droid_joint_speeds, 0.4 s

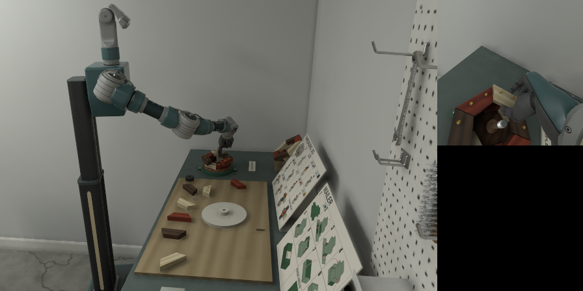R joints 61 3 -80 50 96 -53 -39, 552 173 942, -22 6 -97, 24 97 1, 17, tips 16 24 124, 15 68 125, 6 45 63, -10 43 56, -22 42 51. Torso joints 871. Base. Camera 328 -1614 1648, 11 93 -35, 99 -12 0

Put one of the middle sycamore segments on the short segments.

[-0.03, -0.03, 0.01, -0.07, 0.00, 0.01, -0.06, 0.98, 0.000, 0.000, 0.000, 0.000, 0.000, 0.000, 0.000, 0.000, 0.000, 0.000, 0.000, 0.000, 0.000, 0.000, 0.000, 0.000, 0.000, 0.000, 0.000]
